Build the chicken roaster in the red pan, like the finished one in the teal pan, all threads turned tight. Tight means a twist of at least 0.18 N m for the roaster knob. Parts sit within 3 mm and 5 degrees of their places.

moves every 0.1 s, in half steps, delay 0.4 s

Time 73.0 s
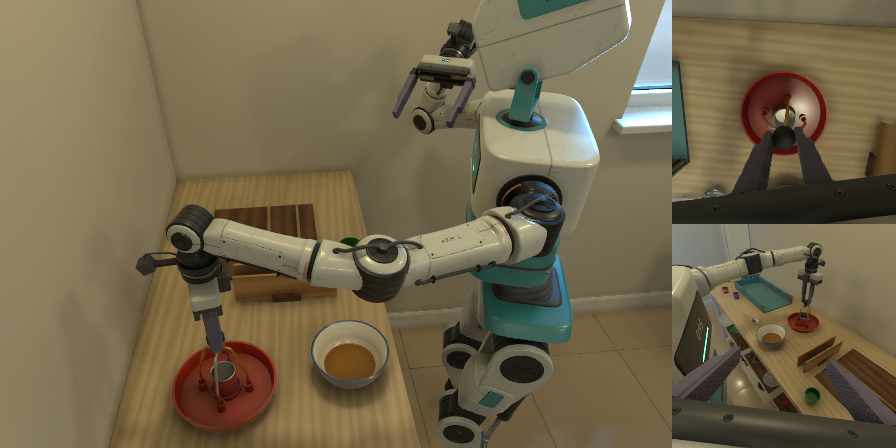C538 R548637526456550426418510556128e568673605 L441694410500600500480500598033e514637397

L499502501500606500500
L497502500500606500500
L499502501500608500500
L500502500500608500500
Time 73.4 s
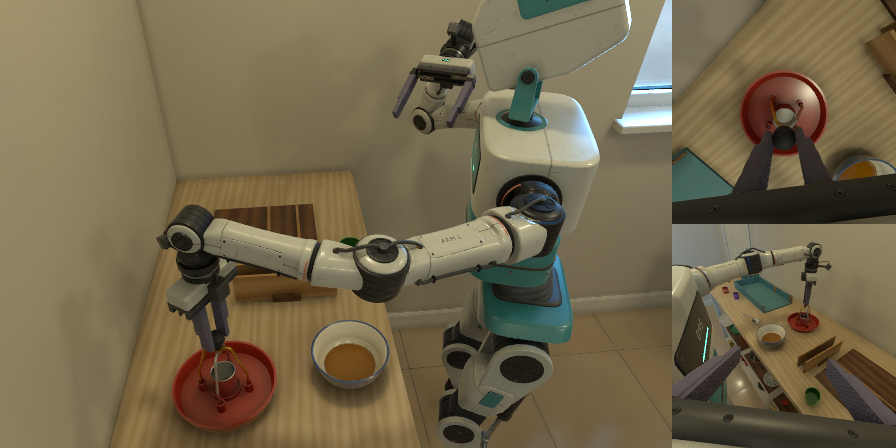C538 R548637526456550426418510556128e568673605 L441695410500600500557500582033e515637397

L500502500500606500500
L500502500500606500500
L499502501500606500500
L499502501501606499500
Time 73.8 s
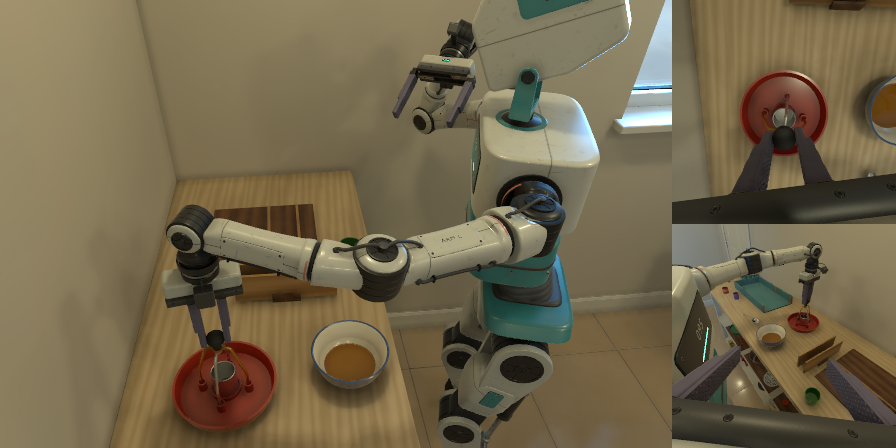C538 R548637527456550426418510556128e568673605 L441695410500600500599500516033e514637397

L500502500501608499500
L500502500500608500500
L500502500500600500500
L500502500500562500500
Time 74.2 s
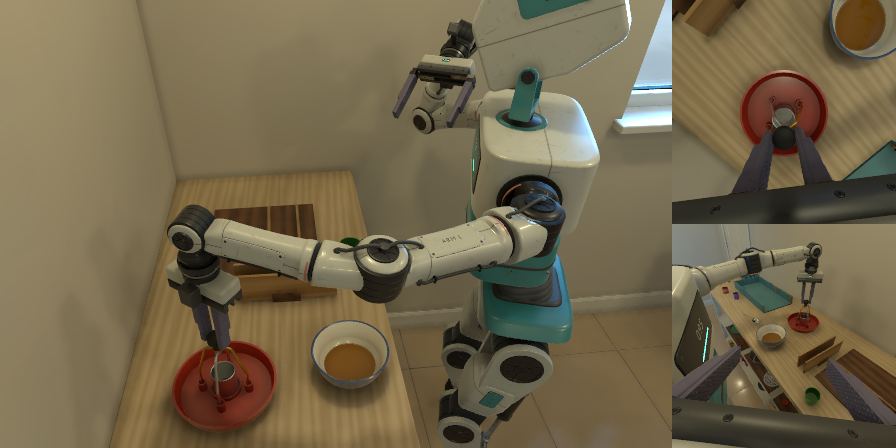C538 R548637526456550426418510556128e568673605 L441695410500600500580500441033e515637397

L500502500500522500500
hold
hold
L500502500500498500512
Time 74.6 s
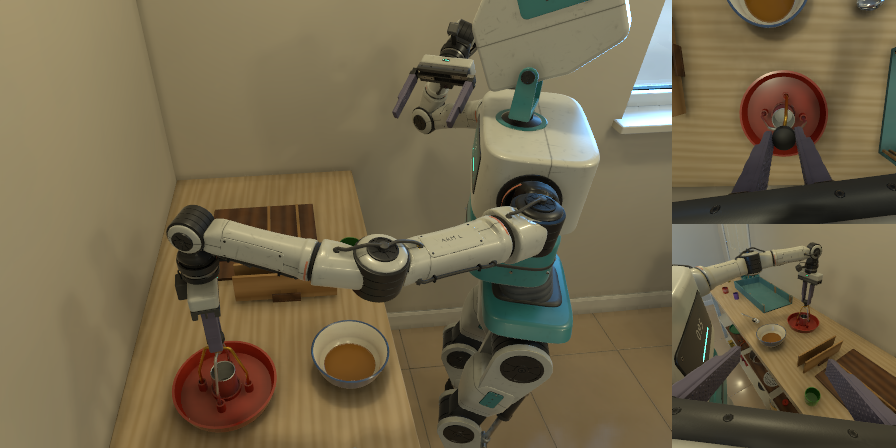C538 R548637526455550426418510556128e568673605 L441695410500600500515500401033e515636397

hold
hold
hold
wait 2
L500498500500492500500
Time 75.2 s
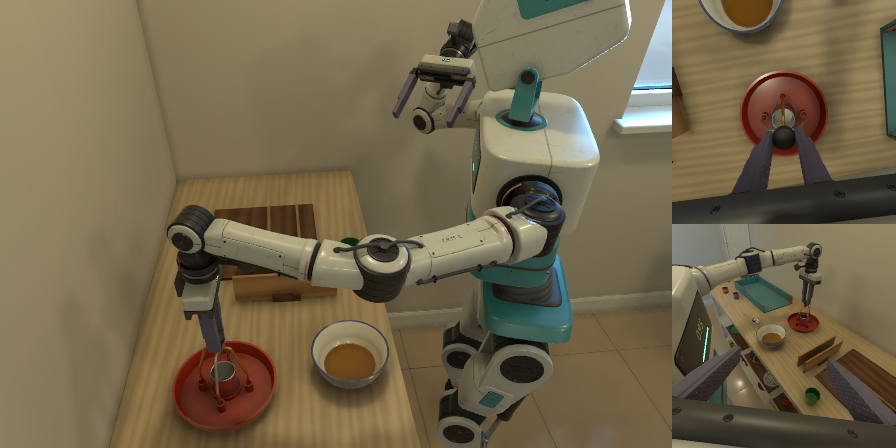C538 R548637526456550426418510556128e568673605 L441695410500600500505500400033e515636397

L500498500500456500500
L500500500500416500500
L500500500500398500500
L500500500500394500500
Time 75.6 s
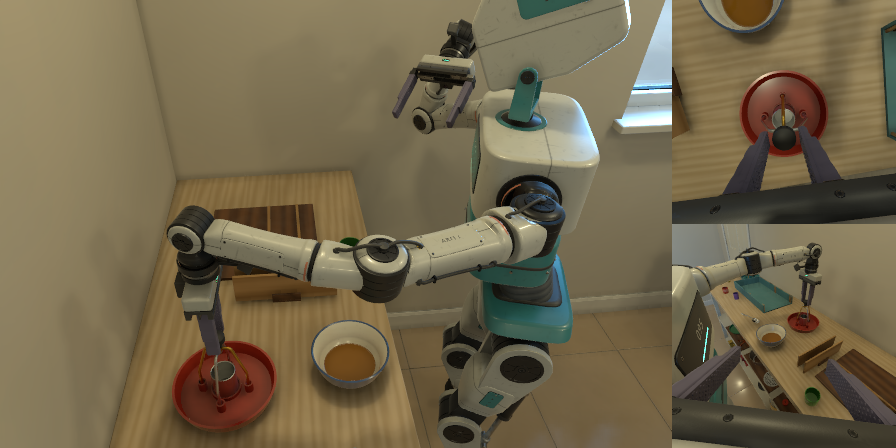C538 R548637526456550426418510556128e568673605 L441695410500600500505500400045e515637397

L500500500500394500500
L500500500500394500500
L500500500500394500500
L500500500500392500500
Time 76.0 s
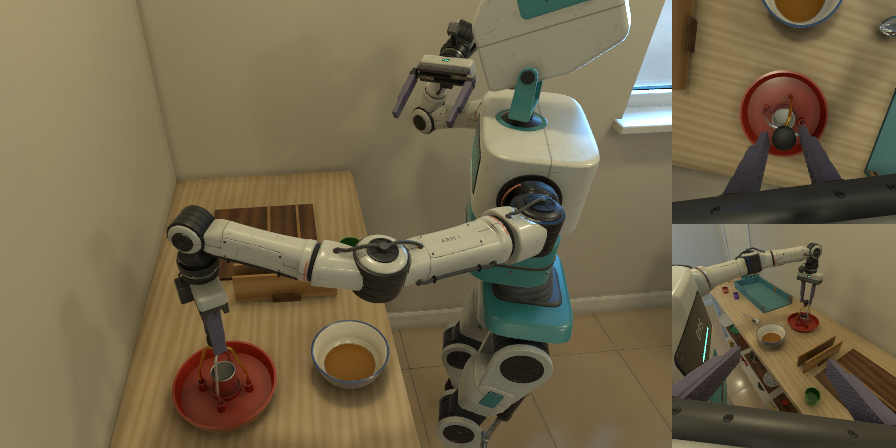C538 R548637526456550426418510556128e568673605 L441695410500600500554500416045e515637397

L500500500500392500500
L500500500500394500500
L500500500500394500500
L500500500500394500500
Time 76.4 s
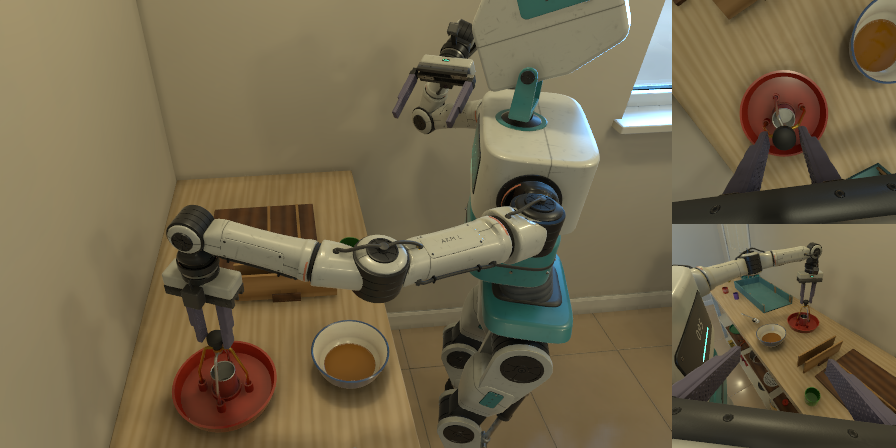C538 R548637526456550426418510556128e568673605 L441695410500600500598500481045e515637397

L500500500500394500500
L500500500500394500500
L500500500500394500500
L500500500500394500500
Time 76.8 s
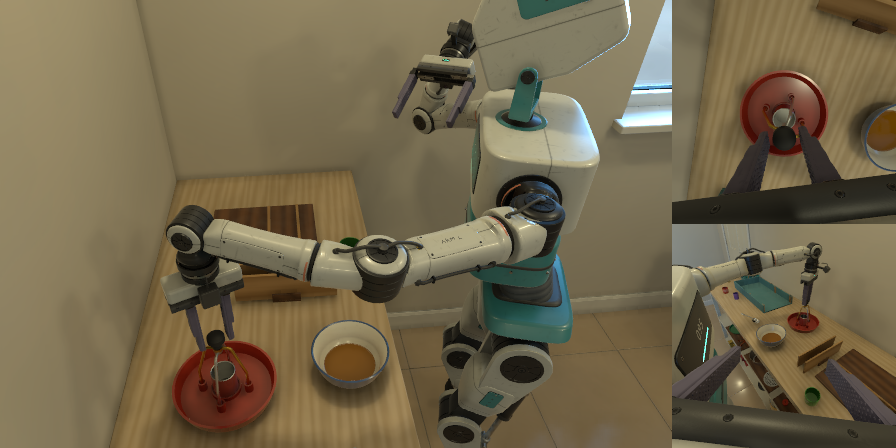C538 R548637526456550426418510556128e568673605 L441695410500600500582500558045e514637397

L500500500500394500500
L500500500500394500500
L500500500499394499500
L500500500499392499500
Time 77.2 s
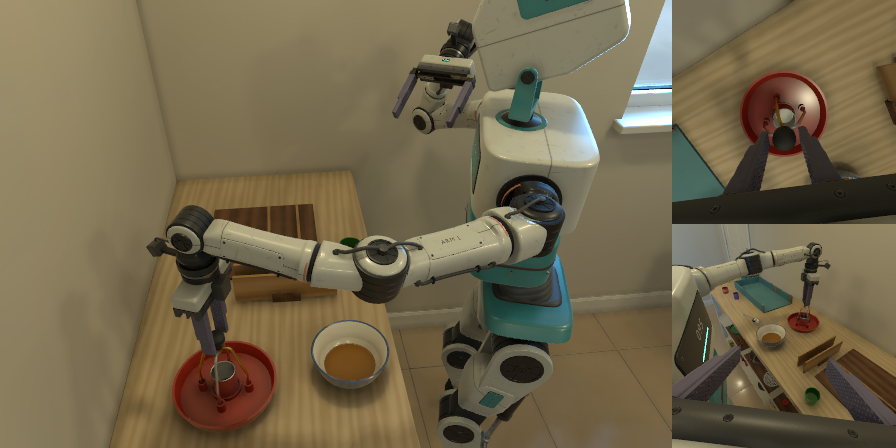C538 R548637526456550426418510556128e568673605 L441695410500600500516500599045e514637397

L499498501499392501500
L500498500499394501500
L500500500500394500500
L500500500500394500500
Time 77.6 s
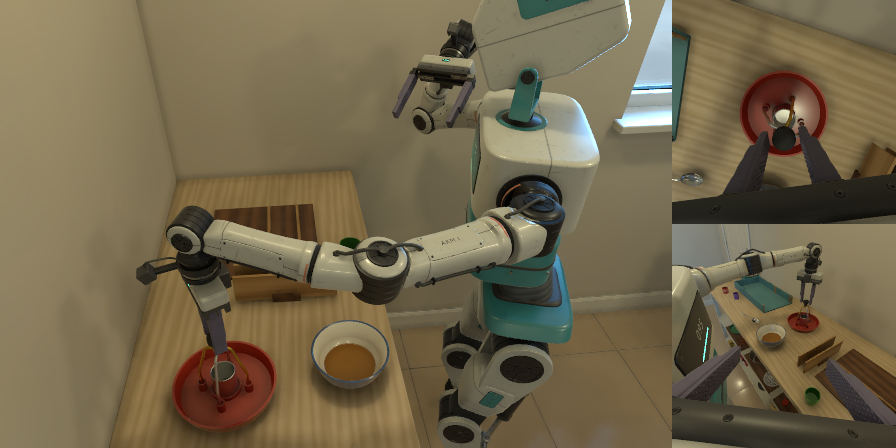C538 R548637526456550426418510556128e568673605 L441695409500600500440500580045e514638397

L500500500500394500500
L500500500500402500500
L500500500500438500500
L500500500500478500500
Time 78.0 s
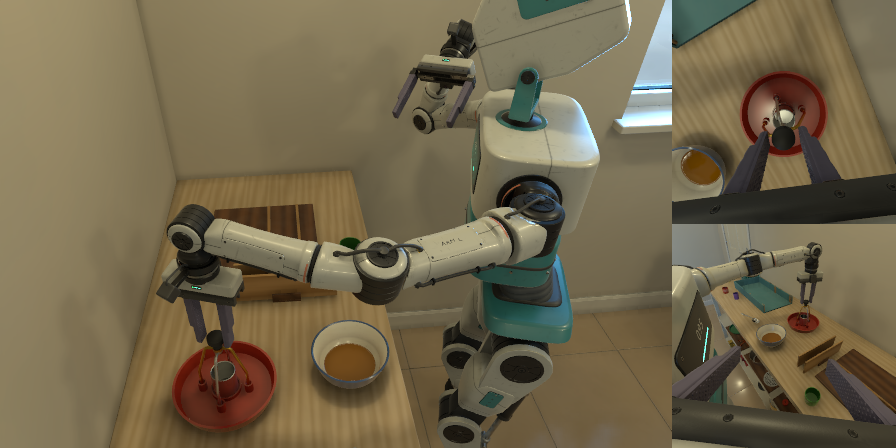C538 R548637526456550426418510556128e568673605 L441694410500600500401500512045e514638397

hold
L500500500500500500460
L500500500500500500460
L500500500500500500460
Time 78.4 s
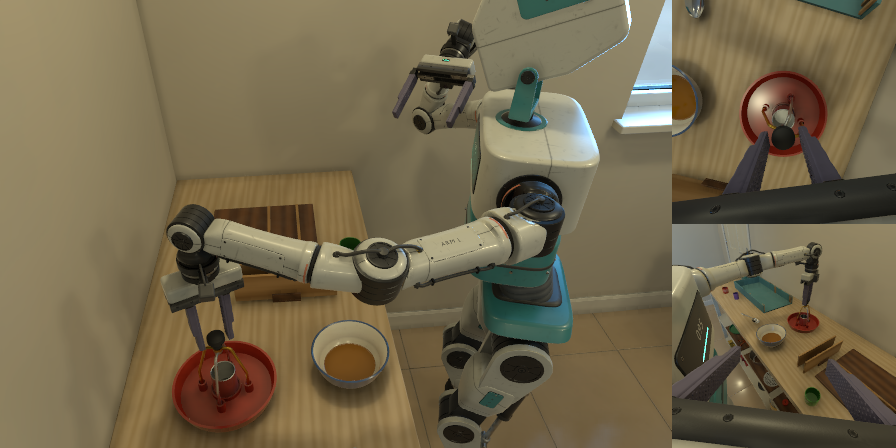C538 R548637526456550426418510556128e568673605 L441694410500600500414500449045e514638397

hold
L500500500500500500467
hold
L500500500500508500500
L500500500500546500500
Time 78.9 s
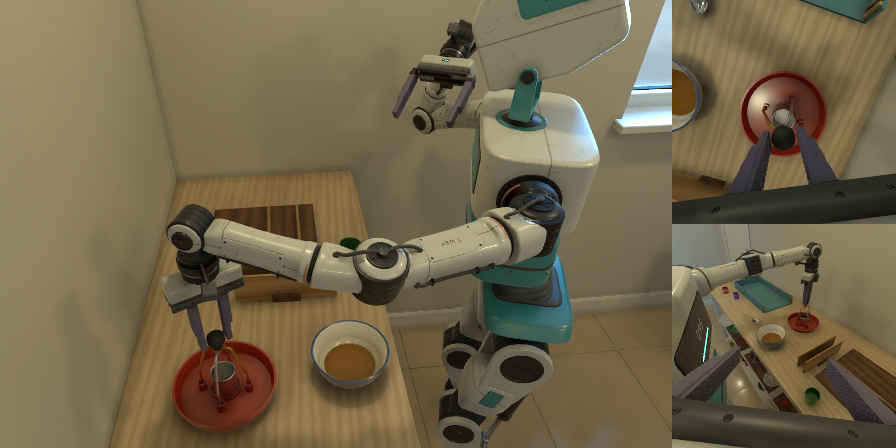C538 R548637526456550426418510556128e568673605 L441694410500600500415500447033e514639397

L500502500501584499500
L500502500501602499500
L500502500500606500500
L501502499500606500500
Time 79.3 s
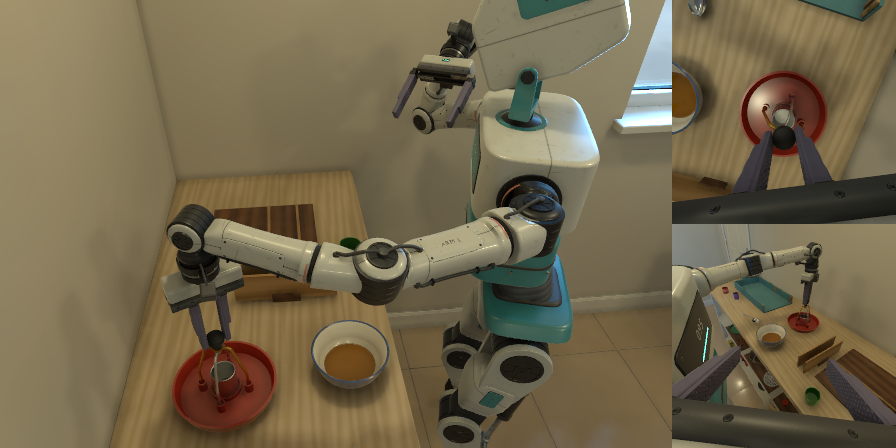C538 R548637526456550426418510556128e568673605 L441694410500600500412500453033e514639397

L501502499500606500500
L500504500500608500500
L500504500500608500500
L500504500499606499500
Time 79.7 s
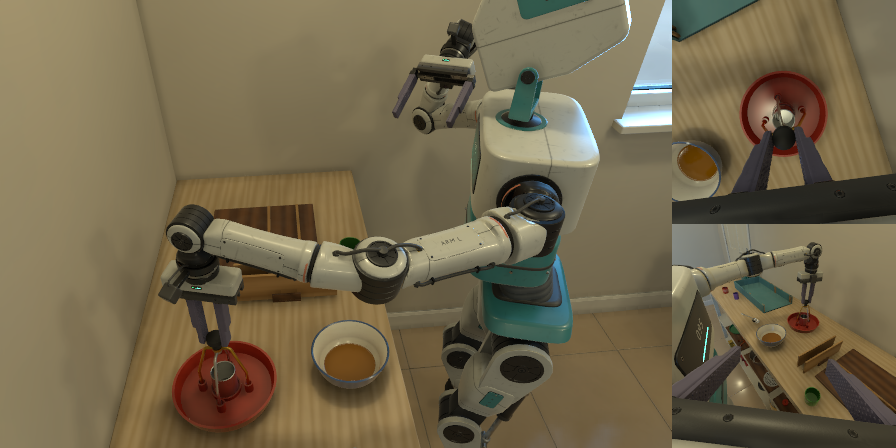C538 R548637527455550426418510556128e568673605 L441694410500600500404500527033e514638398

L500504500499606499500
L500504500500606500500
L499504499500608500500
L499504499499608501500
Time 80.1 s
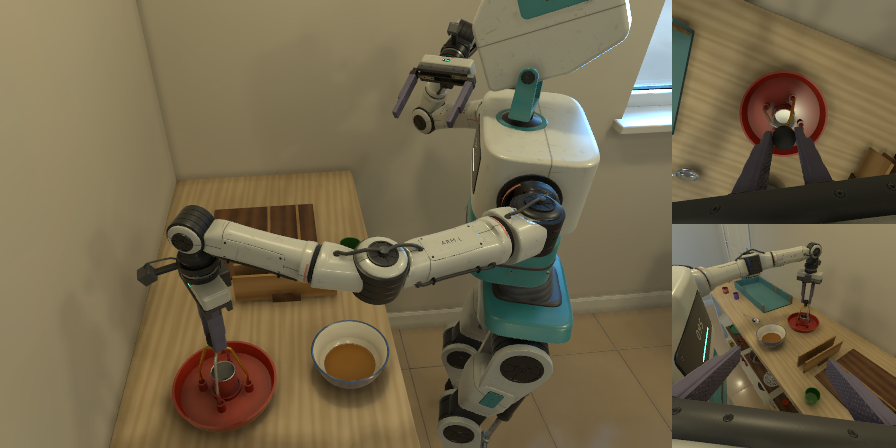C538 R548637527455550426418510556128e568673605 L441694410500600501452499588033e515638397

L500504500499606501500
L499504499499606501500
L497504500499606501500
L497504500499606501500
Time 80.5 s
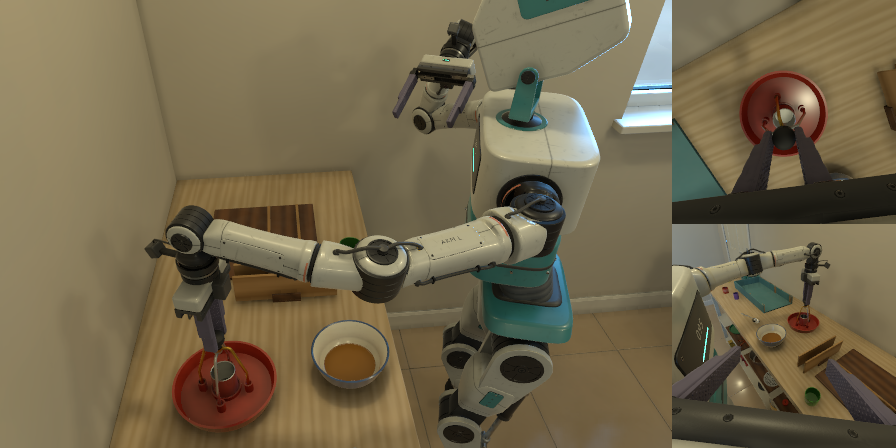C538 R548637526455550426418510556128e568673605 L441694410501600501530499595033e514638398

L497504500500608500500
L497504500500608500500
L497504500499606501500
L499504501501606501500
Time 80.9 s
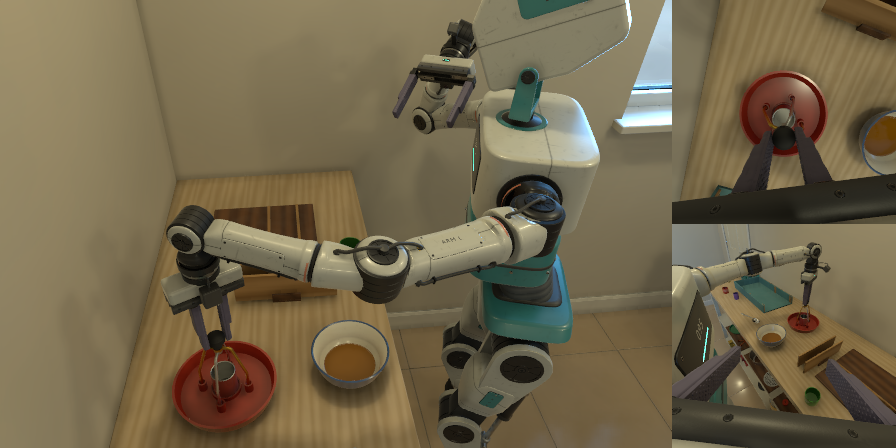C538 R548637527455550426418510556128e568673605 L441695410500600500589500545033e515637397

L497504500501606501500
L497504500500608500500
L497504500500608500500
L499504501501606501500
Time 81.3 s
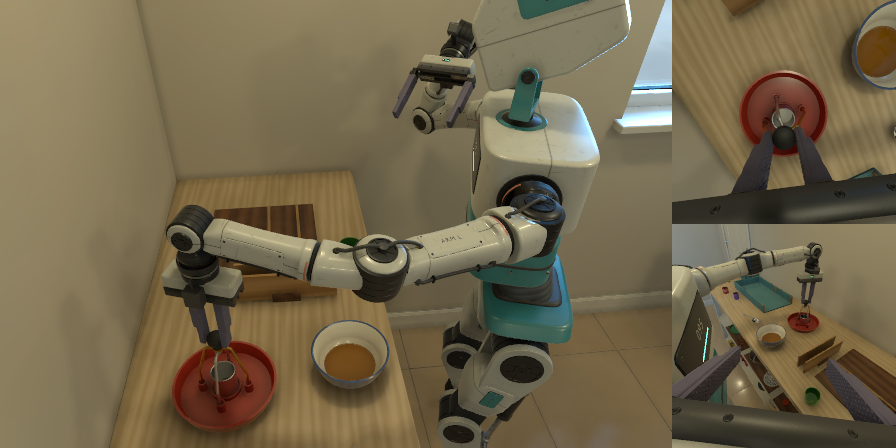C538 R548637527455550426418510556128e568673605 L441695410501600500594499467033e514637398

L500504500501598501500
L499504501501562501500
hold
L497504500500504500500
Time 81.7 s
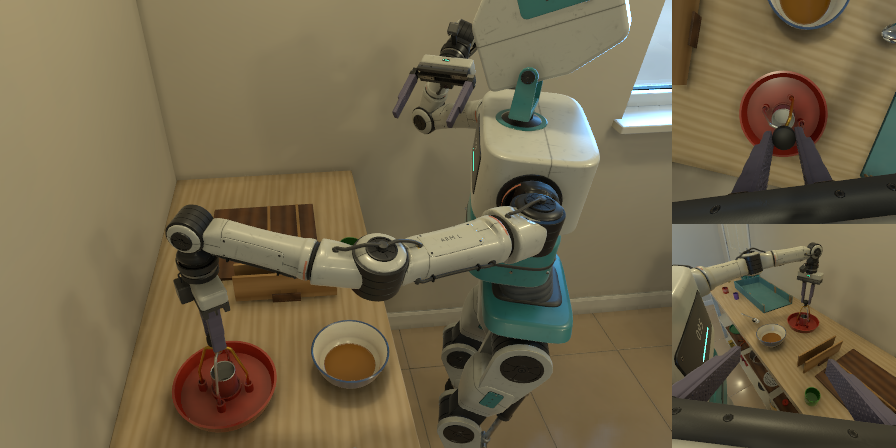C538 R548637527455550426418510556128e568673605 L441695410501600500541499409033e514637398

hold
hold
L500504500501500501511
hold
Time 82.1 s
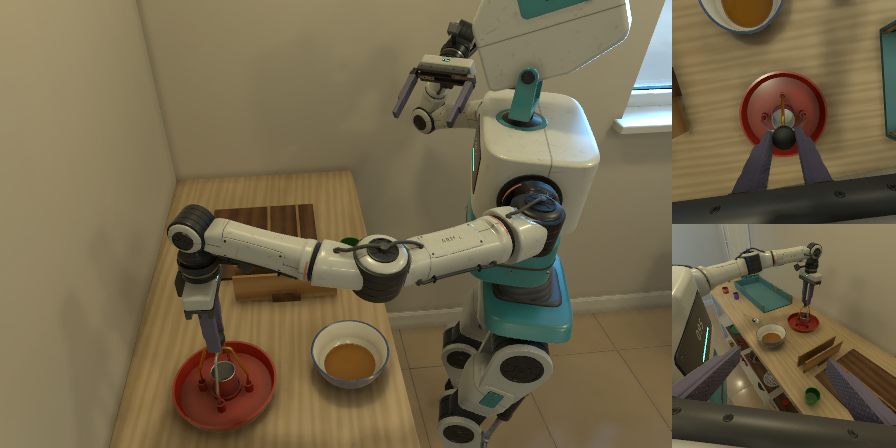C538 R548637527455550426418510556128e568673605 L441695410500600499505499400033e515637397

hold
L497504500
hold
hold
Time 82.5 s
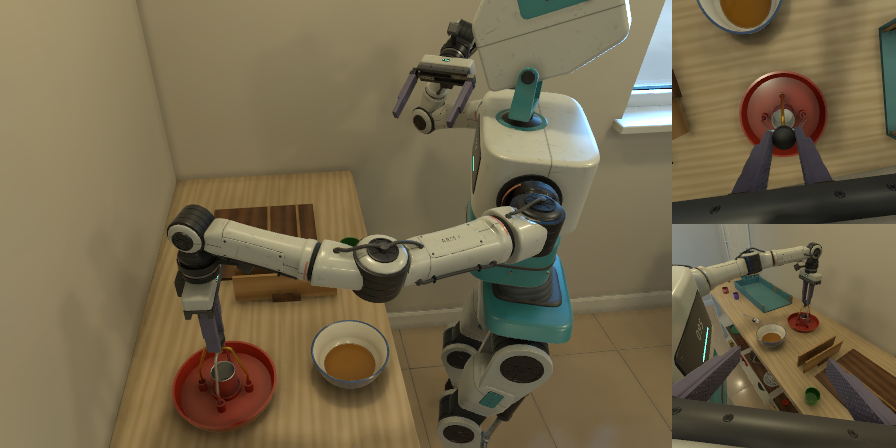C538 R548637527455550426418510556128e568673605 L441695410500600500504500400033e515637397

L501498501500492500500
L500500500500454500500
L500500500500414500500
L500500500500396500500
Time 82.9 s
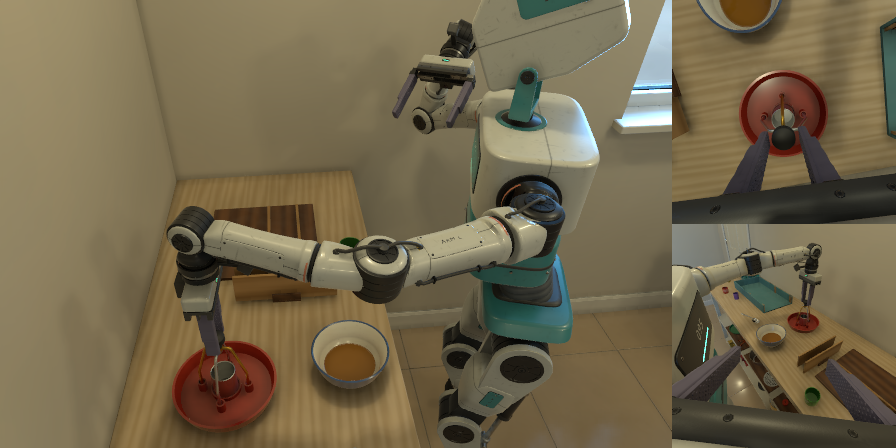C538 R548637526456550426418510556128e568673605 L441695410500600500504500400044e515637397

L500500500500394500500
L500500500500394500500
L500500500500394500500
L500500500500394500500
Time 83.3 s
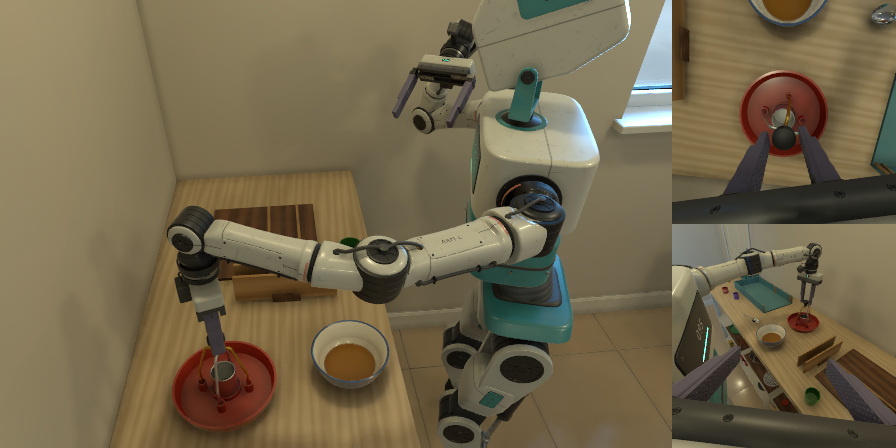C538 R548637526456550426418510556128e568673605 L441695410500600500546500411044e515637397

L500500500500394500500
L499500501500394500500
L499500501500394500500
L500500500500394500500
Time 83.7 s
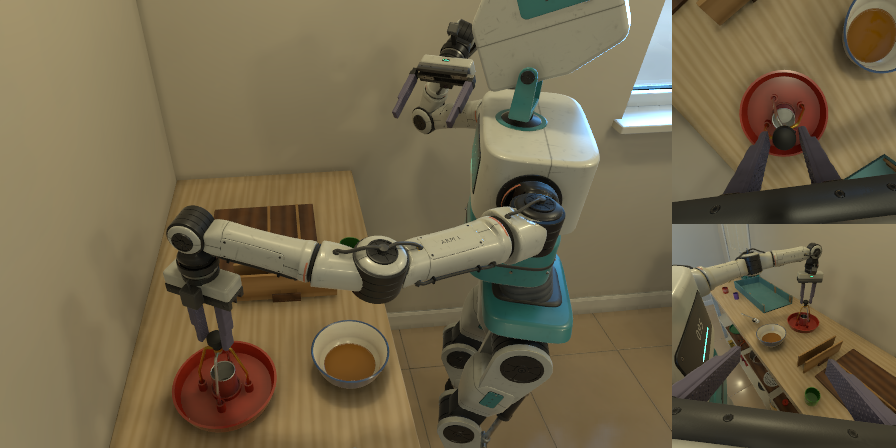C538 R548637526456550426418510556128e568673605 L441695409500600500596500471044e515637397

L501500499500392500500
L501498499500392500500
L500498500499394501500
L500500500499394501500e501496496
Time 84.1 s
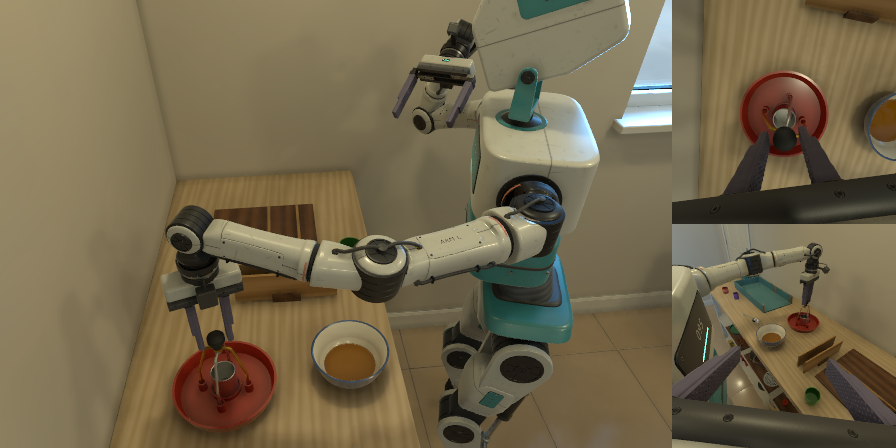C538 R548637527456550426418510556128e568673605 L441695410501600500587500548044e514638398

L500500500500394500500
L500500500500394500500
L499500501500394500500
L500500500500394500500
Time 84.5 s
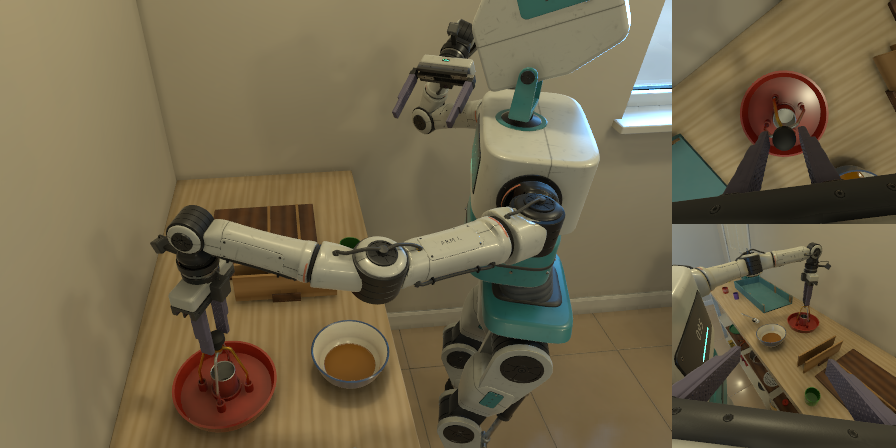C538 R548637526456550426418510556128e568673605 L441695410500600500526500597044e514638397

L500500500500394500500
L500500500500392500500
L500500500500392500500
L500500500500394500500
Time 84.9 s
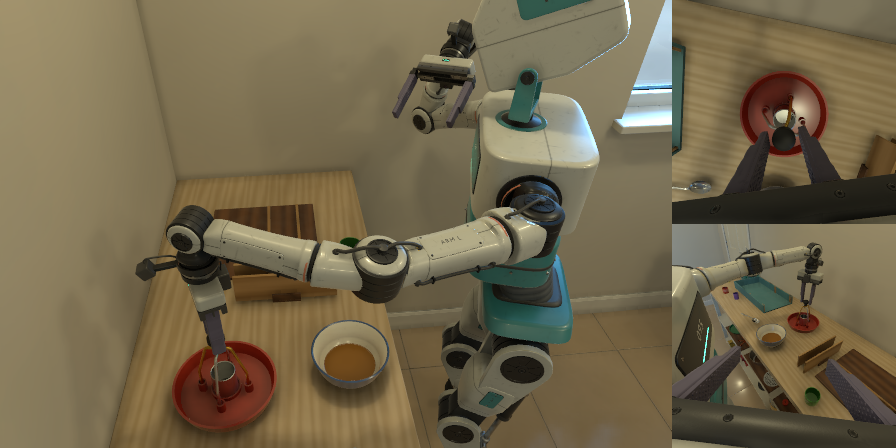C538 R548637526456550426418510556128e568672605 L441695410500600500448500586044e514637397

L500500500500394500500
L500500500500394500500
L500500500499400499500
L500500500499438499500
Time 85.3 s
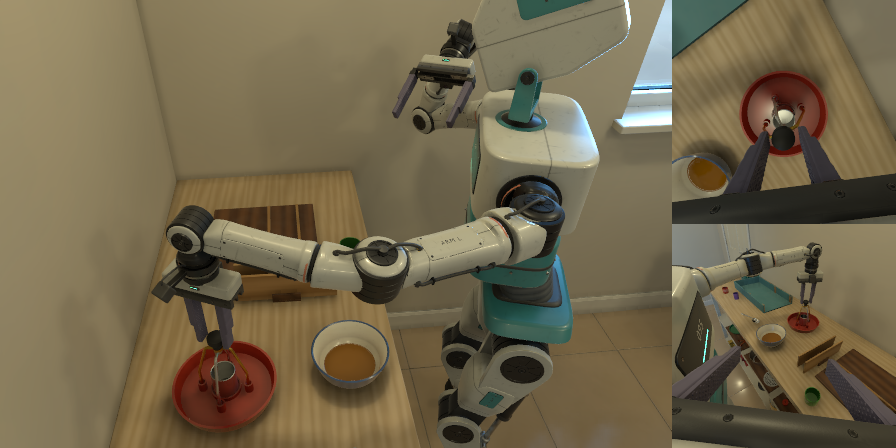C538 R548637526456550426418510556128e568672605 L441695410500600500402500522044e514638397

L501498501500478500500
hold
L500500500500500500460
L499502501500502500460
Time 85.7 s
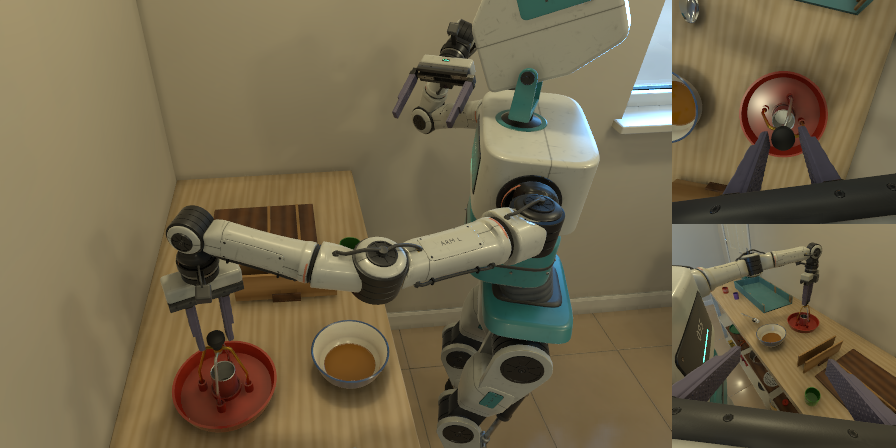C538 R548637526456550426418510556128e568672605 L441695410500600500413500450044e514638398

L500500500500502500460
hold
L500500500500500500460
hold
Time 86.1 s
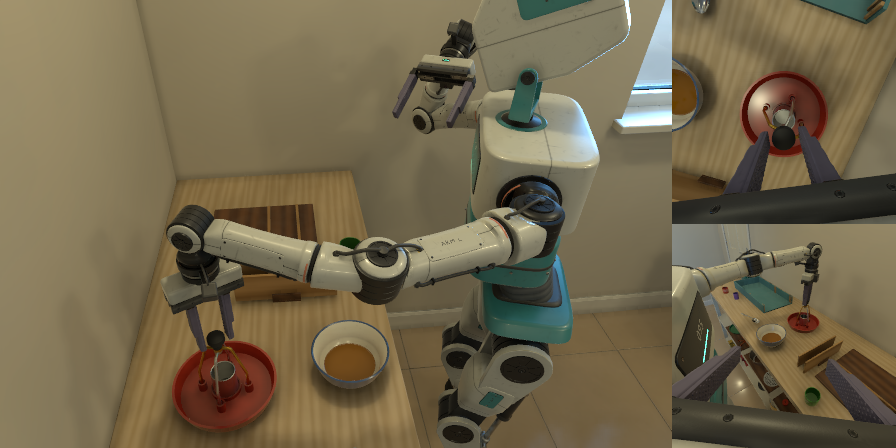C538 R548637526456550426418510556128e568672605 L441695410500600500415500447044e514638398

L500500500500508500500
L500500500500544500500
L500500500500584500500
L500500500500602500500
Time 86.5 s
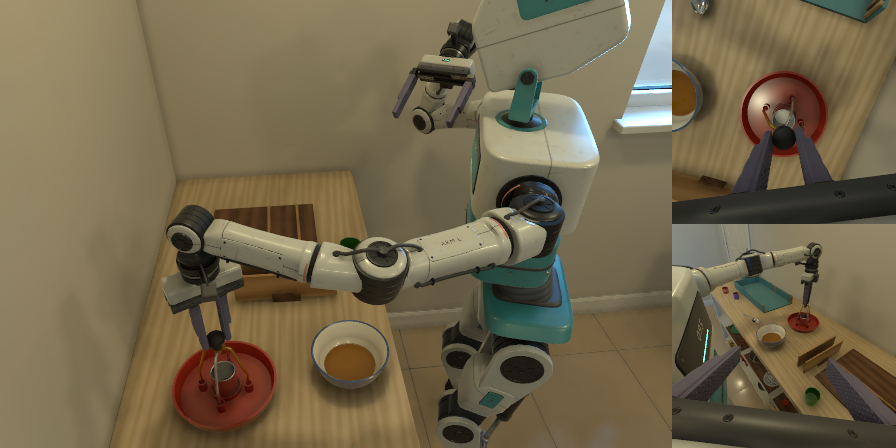C538 R548637526456550426418510556128e568672605 L441695410500600500415500447033e514638397

L500502500500606500500
L500502500500608500500
L500502500500606500500
L500502500500606500500
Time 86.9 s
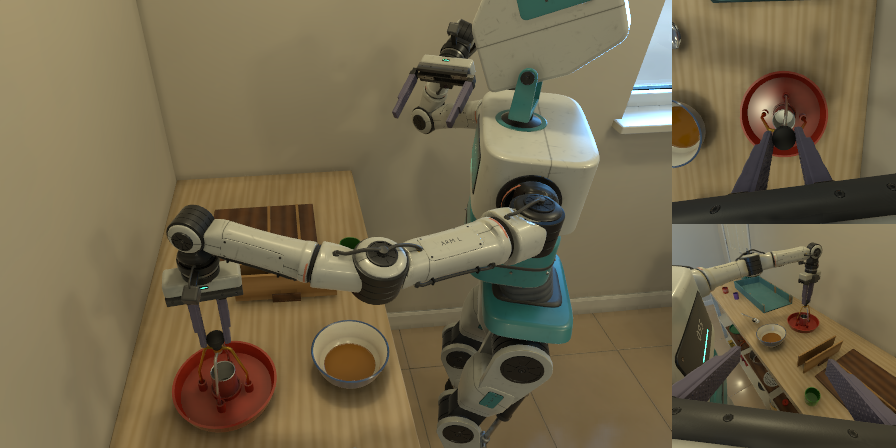C538 R548637526456550426418510556128e568672605 L441695410500600500401500487033e514638397

L500502500500606500500
L499502499500608500500
L499502499500608500500
L500502500500606500500
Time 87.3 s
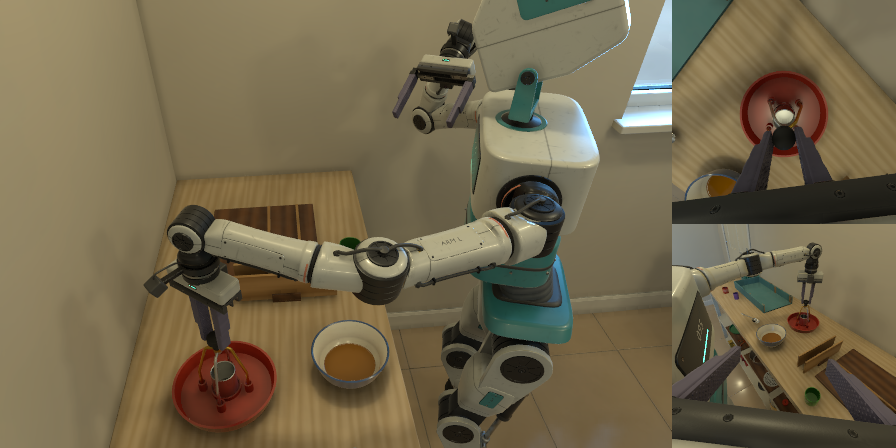C538 R548637526456550426418510556128e568672605 L441695410500600500421500562033e515638397

L500502500500606500500
L500502500500606500500
L500502500500606500500
L500502500500608500500
